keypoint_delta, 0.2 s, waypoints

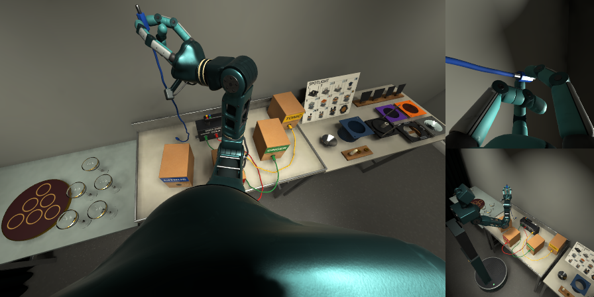R -172 158 417, -78 -46 42, 37 -89 -27, 24, tips 0 30 106, 16 9 154, -11 7 152. Base. Camera 1709, 0 86 51, 100 0 0

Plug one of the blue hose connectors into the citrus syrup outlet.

R500500500505486496494513504t500500500i485491493m514492492 B500500500
